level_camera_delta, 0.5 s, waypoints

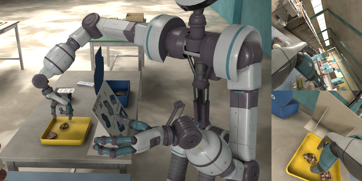R -442 860 1652, -6 100 1, 99 6 -11, 47, tips 22 12 153, 21 104 155, 9 55 92. L -87 491 850, -94 -11 32, 33 -8 94, 119, tips 21 13 152, 30 -130 154, 6 -130 154. Base. Camera 942, 0 39 92, 100 1 0

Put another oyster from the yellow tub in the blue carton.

R501557499500500500501t500500500i501500500m500500500 L500500500t500500500 B500500500
